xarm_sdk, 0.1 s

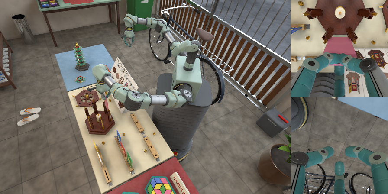R 531 -431 306, 0 0 -100, 44 -90 0, 24, tips 0 -20 147, 17 10 147, -17 10 147. L 571 239 299, 0 0 -100, 91 -40 0, 0, tips 0 5 146, 5 -3 146, -10 -6 146. Base. Camera 241 993 1241, 4 -65 -76, -99 -14 7
right.set_servo_cartesian([530.7, -431.1, 305.7, 180.0, 0.3, 25.9])
right.set_gripper_position(143)
right.move_thumb(0.0, -20.3, 146.8)
right.move_index(17.2, 9.7, 146.6)
right.move_middle(-17.2, 9.7, 146.7)
left.set_servo_cartesian([571.1, 238.8, 298.9, -179.7, 0.0, 66.1])
left.set_gripper_position(0)
left.move_thumb(0.0, 4.6, 145.9)
left.move_index(5.0, -3.4, 145.5)
left.move_middle(-9.7, -5.9, 145.8)
base.move(0.0, 0.0, 0.0)

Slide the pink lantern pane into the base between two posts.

right.set_servo_cartesian([531.1, -430.9, 305.5, 180.0, 0.3, 25.9])
right.set_gripper_position(145)
right.move_thumb(0.0, -20.5, 146.9)
right.move_index(17.4, 9.7, 146.8)
right.move_middle(-17.3, 10.1, 146.9)
left.set_servo_cartesian([571.8, 239.2, 247.8, -179.8, 0.0, 66.2])
left.set_gripper_position(185)
left.move_thumb(0.0, -20.3, 128.2)
left.move_index(-23.3, 13.4, 119.2)
left.move_middle(20.4, 11.9, 120.8)
